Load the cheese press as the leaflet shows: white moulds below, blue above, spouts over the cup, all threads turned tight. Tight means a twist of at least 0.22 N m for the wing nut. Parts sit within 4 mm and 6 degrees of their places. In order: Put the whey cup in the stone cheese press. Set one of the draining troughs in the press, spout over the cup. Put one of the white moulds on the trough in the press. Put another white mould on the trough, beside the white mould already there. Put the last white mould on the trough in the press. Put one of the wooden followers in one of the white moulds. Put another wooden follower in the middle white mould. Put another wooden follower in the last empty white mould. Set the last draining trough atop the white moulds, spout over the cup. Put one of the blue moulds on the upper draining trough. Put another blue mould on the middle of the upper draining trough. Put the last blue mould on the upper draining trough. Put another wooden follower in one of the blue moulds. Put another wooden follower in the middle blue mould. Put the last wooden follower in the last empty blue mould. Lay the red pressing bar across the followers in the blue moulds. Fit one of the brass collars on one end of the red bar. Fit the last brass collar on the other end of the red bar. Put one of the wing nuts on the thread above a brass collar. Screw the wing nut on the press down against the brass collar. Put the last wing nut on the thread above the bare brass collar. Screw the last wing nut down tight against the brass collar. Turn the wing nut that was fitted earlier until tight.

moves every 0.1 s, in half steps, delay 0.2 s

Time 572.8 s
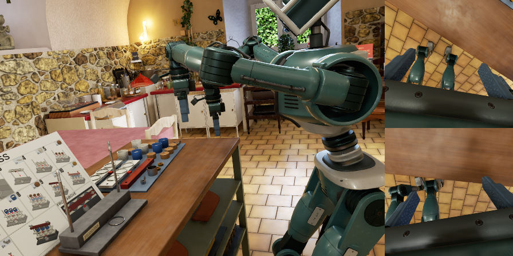C514 R514597582501600500501500600110e567513625 L485560509500600500500500600110e512517440

hold
B501502496
B505506486
B510512472
B515518457
B518523445
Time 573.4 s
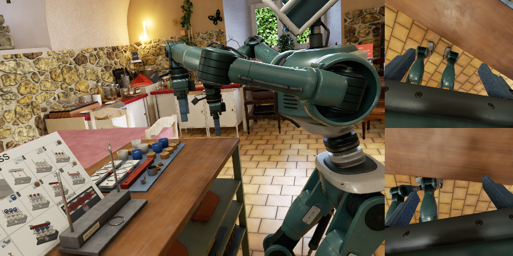C514 R515597582501600500503500600110e568513625 L484560510500600500503500600110e511517441

B522526436
B525529429
B527531424
B527532422
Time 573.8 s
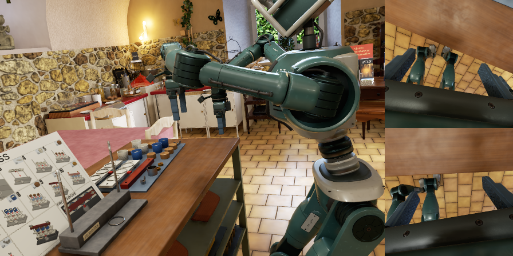C514 R521597586501600500519500598110e580513620 L479560520500600500519500598110e496517446

B526530425
B525528430
B522525437
B519522446
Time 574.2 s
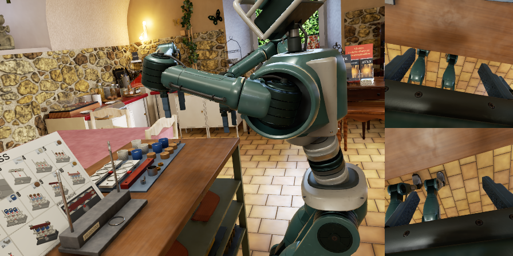C514 R530597588501600500541500591110e595513609 L475560533500600500540500591110e475517458

B514518458
B509512472
B504505487
hold
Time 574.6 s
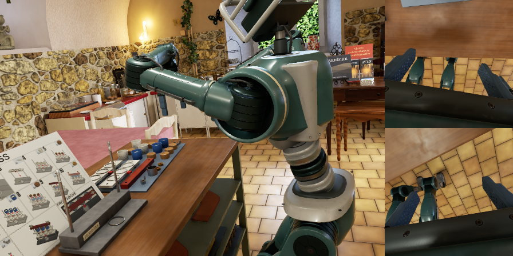C514 R536597589501600499553500585110e604513599 L473560543500600500553500585110e461517469

hold
hold
hold
hold
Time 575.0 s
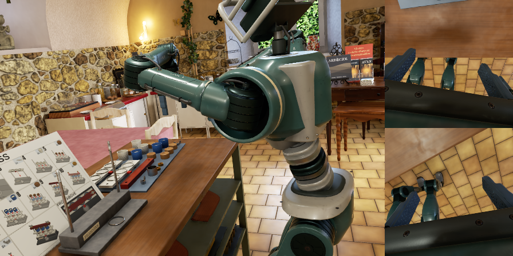C514 R537597589501600499555500584110e606513597 L474560544500600500554500584110e460517471

hold
L486500481500498500460
L472498460500496500460
L458498436500494500460
L449498422500494500460
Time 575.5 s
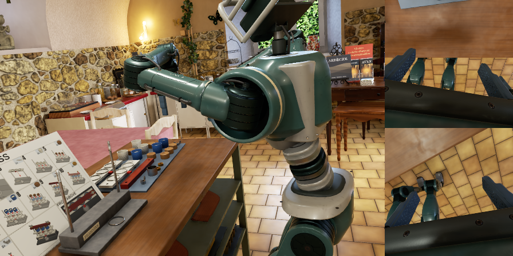C514 R537597589501600499555500584110e606513597 L473560543500600500554500584106e459517470

L442498412500494500464
L437496408500492500500
L435496403500492500500
L437498404498492499500e484506404
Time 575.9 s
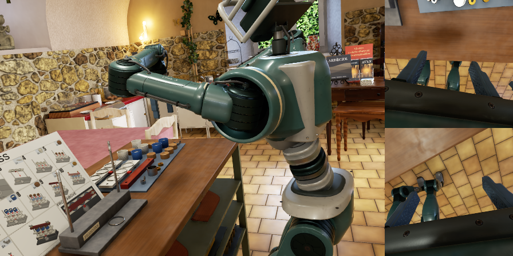C514 R537597589501600499555500584110e606513597 L464560530500600500551500586074e451518454

L436498405498492499500e492506407
L434496405498490499500e496510412
L433496402500490500500e502514409
L433496402500492500500e506514414
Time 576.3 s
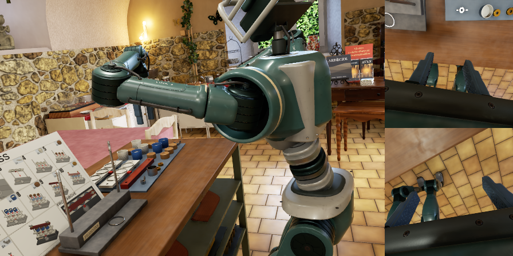C514 R537597589501600499555500584110e606513597 L451559510500600500546500589052e448519434

L436498405499492502500e510516420
L434498405497492501500e513514427
L434498405498492499500
L436496405500492500500
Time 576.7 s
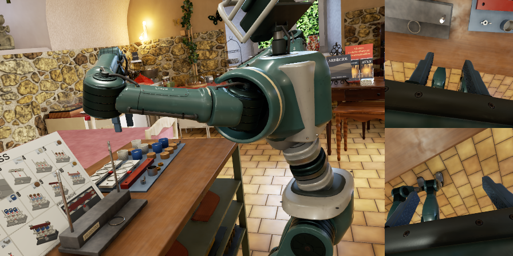C514 R537597589501600499555500584110e606513597 L435559487500600501539499592052e449523415

L443496415499492502500
L454498428499494502500
L465498450500496500500
L478500469498498499500
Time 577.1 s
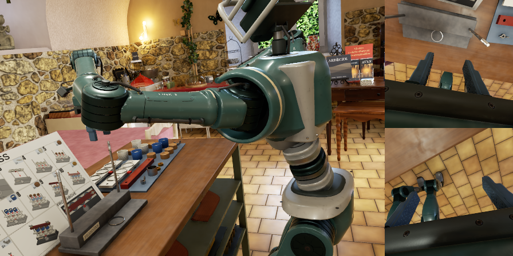C514 R537597589501600499555500584110e606513597 L424558470500600501534499594052e452526403

L489500485
hold
hold
L500500500
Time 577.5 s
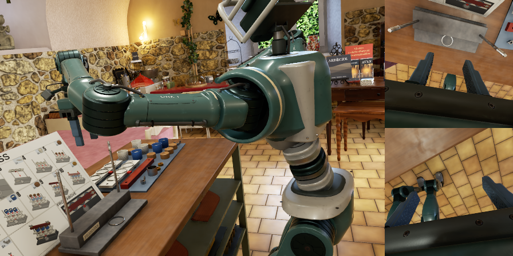C514 R537597589501600499555500584110e606513597 L417558460500600500532500595052e453527399

L501502503
L511510515
L523520534
L535530552
L542538564e490498524
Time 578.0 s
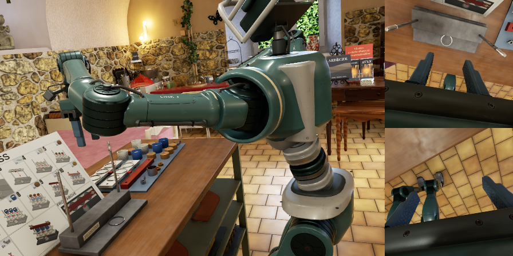C514 R537597589501600499555500584110e606513597 L419559462500600500532500595052e453527399

L550544571
L555546575502498501500
L556548578
L555548580
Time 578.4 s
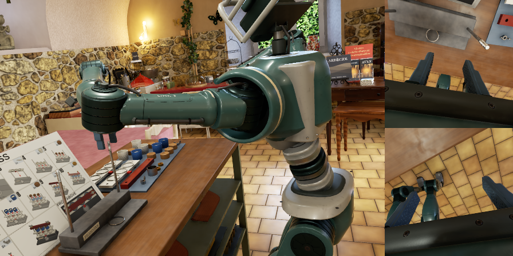C514 R537597589501600499555500584110e605513597 L426566473500600499532501595052e451527405

L552550583
L547550583
L540552584e488508575
L530552589
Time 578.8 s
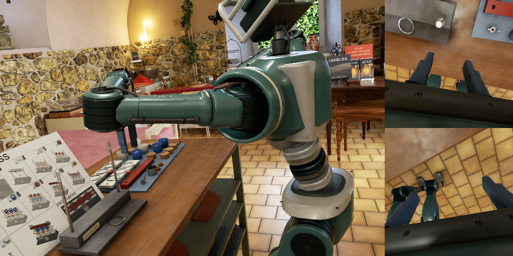C514 R537597589501600499555500584110e605513597 L439578492499600500531500595052e447529416

L518552590
L511554592
L501554594
L496554596
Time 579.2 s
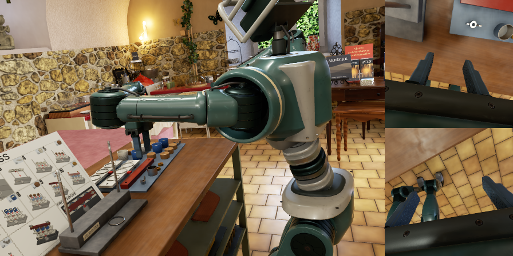C514 R537597589501600500555500584110e605513597 L445589511500600499531501595052e445532434

L493552593
L494552591
L493546582
L494540569
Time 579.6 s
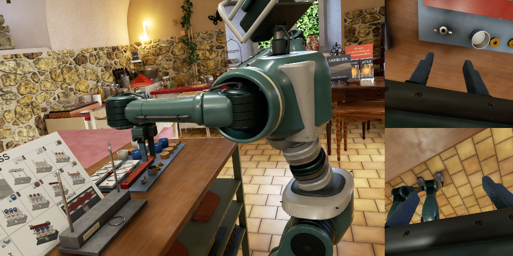C514 R537597589501600500555500584110e605513597 L444600530500600499531501595052e448538454

L496528550
L497518532
L496508516
hold
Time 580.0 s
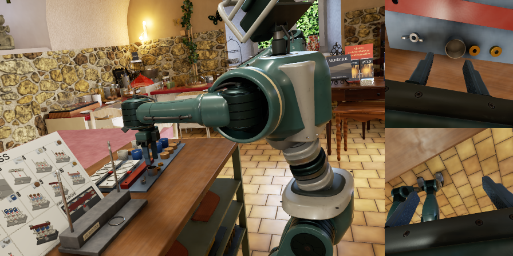C514 R537597589501600499555500584110e605513597 L443607543500600500531501595052e454543469

hold
hold
L494512504
L490524509
L492534508
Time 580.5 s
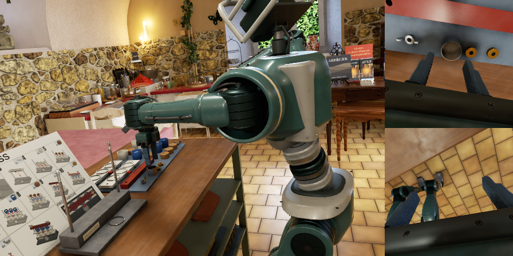C514 R537597589501600499555500584110e605513597 L443608545499600500531500595052e455544471

L494536504
L497532501
L497526501
L500518500501500498500
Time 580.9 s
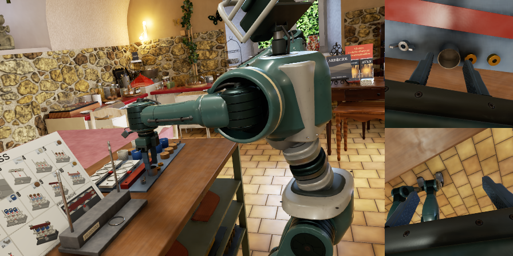C514 R537597589501600499555500584110e605513597 L442614546500600500531500595052e456548473

L500510500
L500504500500500500500
hold
hold
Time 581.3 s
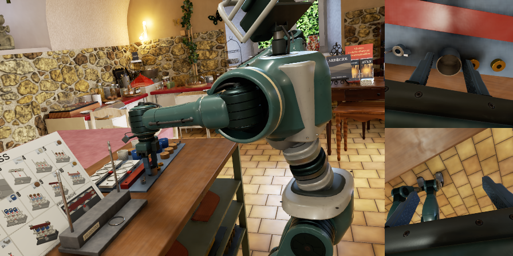C514 R537597589501600499555500584110e606513597 L441618546500600500531500595052e457550474

hold
L500498500500500500479
hold
hold
hold
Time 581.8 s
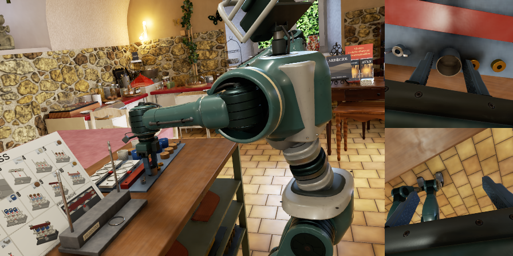C514 R537597589501600499555500584110e605513597 L441618546500600500531500595052e457550474

hold
hold
hold
hold
hold
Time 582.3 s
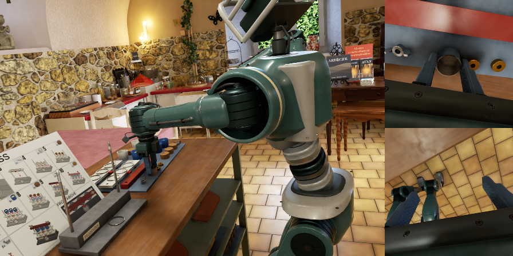C514 R537597589501600499555500584110e605513597 L441618546500600500531500595039e457550474

hold
L500478500
L501454498
L500432489
L498428473500498500500
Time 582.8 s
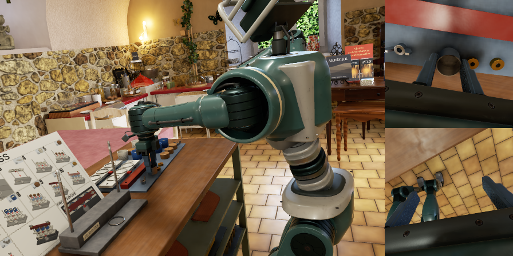C514 R537597589501600499555500584110e606513597 L441615546500600500531500595039e457549474

L496444442500496500500
L497474410500494500500
L496492392498494499500
L496498387499494497500e469486393
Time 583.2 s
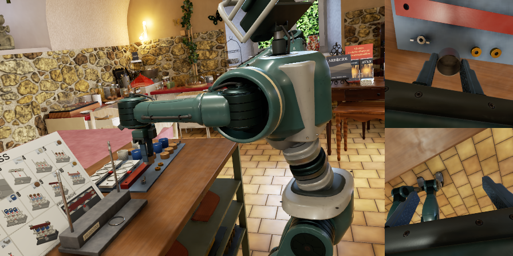C514 R537597589501600499555500584110e606513597 L441603538499600500530500595039e452542466

L498502388499492497500
L497502390498492499500
L497502390498494499500
L495500389498494499500
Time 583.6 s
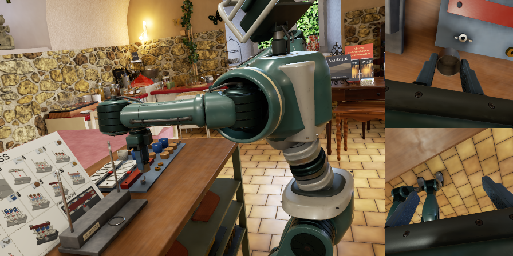C514 R537597589501600499555500584110e606513597 L441603515500600501525499597039e445539443

L493502388500492500500
L489502389500492500500
L482502390498494499500
L474502393498494499500
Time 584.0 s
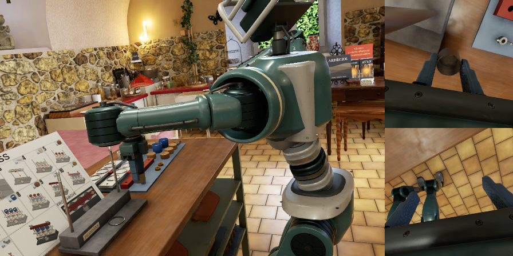C514 R537597589501600499555500584110e606513597 L439603492499600501520499598039e445539420

L462510399498494499500
L456520405500494500500
L456530420e527506446
L465534435e520506463
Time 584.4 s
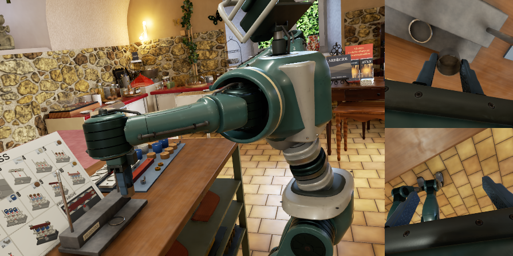C514 R537597589501600499555500584110e606513597 L433604470500600500516500599039e452540400

L475530457e513506479
L484520471e507504488
L492510488
hold
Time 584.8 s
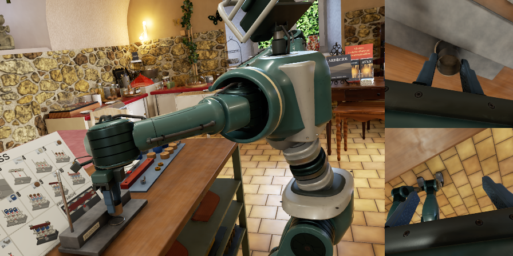C514 R537597589501600499555500584110e605513597 L427610458500600500515500599039e456542391

hold
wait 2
L501512503
L501522503
L501524503
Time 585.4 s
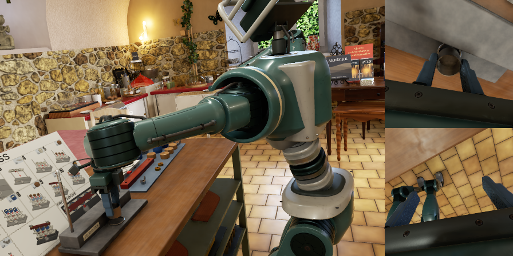C514 R537597589501600499555500584110e605513597 L426611457500600500515500599039e457542390

L500516500
L500510500
L500508500
hold
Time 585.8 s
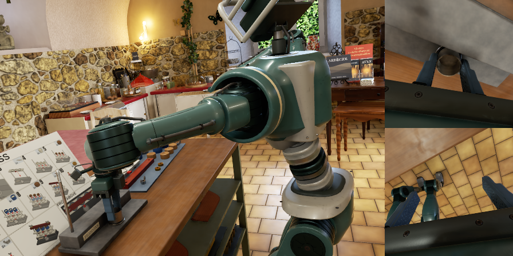C514 R537597589501600499555500584110e605513597 L426615457500600500515500599039e456543391

hold
hold
L500502500498500499510
L500502500498500499509
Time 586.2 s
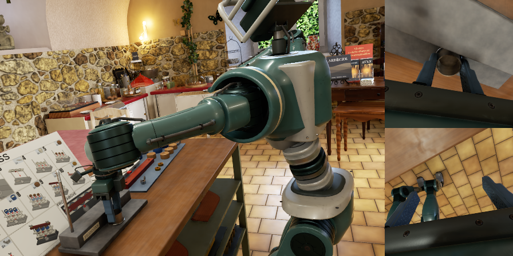C514 R537597589501600499555500584110e605513597 L426616457500600500515500599039e456543391

hold
hold
hold
hold
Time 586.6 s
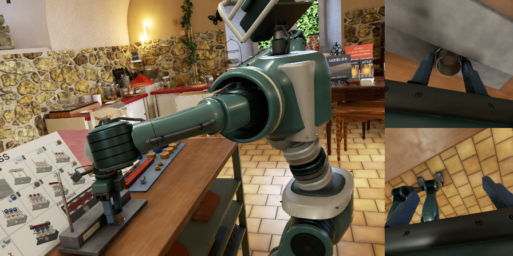C514 R537597589501600499555500584110e605513597 L426617457500600499515501599048e456543392

L500476500502500501522
L497452501502498501500
L487428505500490500500
L475420509500480500500
L461416514500470500500
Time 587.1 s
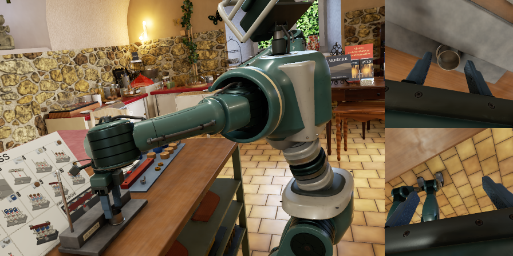C514 R537597589501600499555500584110e605513597 L426610458500600500513500599062e457542391

L458422517498464499500
L460434522501462498500
L468446525500462500500
L473456528500462500500e485474535
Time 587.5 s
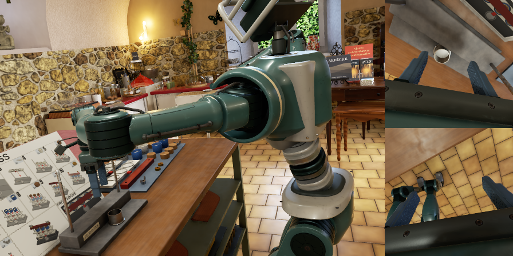C514 R537597589501600499555500584110e605513597 L418593461500600500491500600070e455538394

L479462530500462500500e484478539
L480466531500462500500e488482534
L484470532500460500500
L486474533500462500500
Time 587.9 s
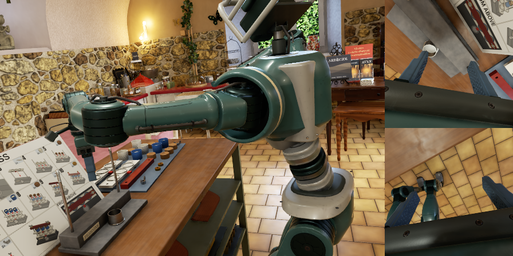C514 R537597589501600499555500584110e605513597 L413584467500600500464500593070e451534401

L489476532500462500500
L488476534500462500500
L488478534500462500500
L490480535500462500500
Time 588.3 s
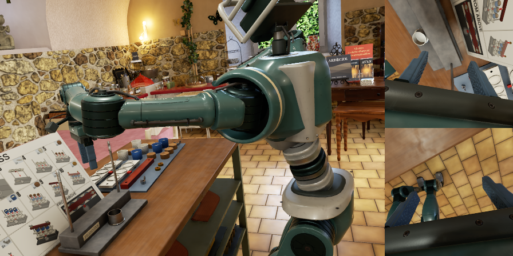C514 R537597589501600499555500584110e606513597 L410579473500600500439500580070e449531409

L490480535500460500500
L490478535499460502500
L490480533499462502500
L490480533500462500500
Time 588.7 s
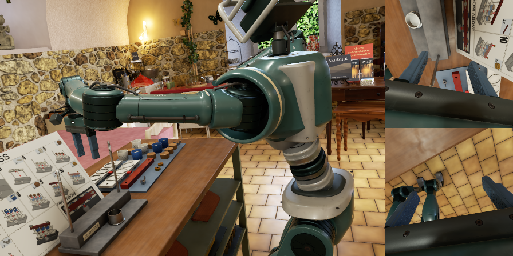C514 R537597589501600499555500584110e606513597 L407574481501600500420501559070e447529417

L490480535502462501500
L490480535502462501500
L490480533500462500500
L490480533500462500500
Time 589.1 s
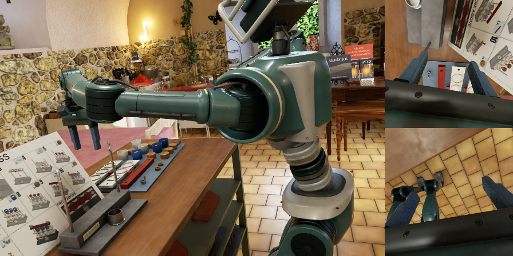C514 R537597589501600499555500584110e606513597 L405570488500600500406500535070e446526425

L490482533500464500500
L491482531500468500500
L494484525500472500500
L495490517499480502500
